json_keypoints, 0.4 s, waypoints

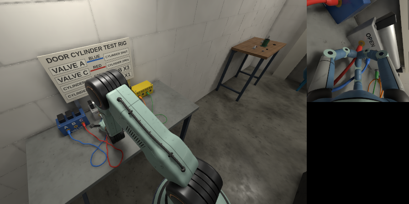R 621 -92 43, 91 -24 -35, -5 -88 48, 1, tips 0 -10 133, 3 2 134, -10 6 133. Base. Camera 19 143 704, 44 -59 -68, -80 -59 0
{"arm": {"points": [512.3, -63.6, 85.5, 621.4, -82.9, 38.3, 620.4, -101.5, 48.4], "thumb": [0.0, -10.4, 133.5], "index": [3.5, 1.8, 133.5], "middle": [-9.6, 6.2, 133.2]}, "base": [0.0, 0.0, 0.000]}

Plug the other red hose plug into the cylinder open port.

{"arm": {"points": [515.4, -64.2, 85.4, 624.7, -82.3, 37.8, 623.6, -103.2, 49.1], "thumb": [0.0, 5.1, 122.2], "index": [-12.7, -7.2, 115.6], "middle": [8.8, -5.1, 116.9]}, "base": [0.0, -0.2, 0.000]}
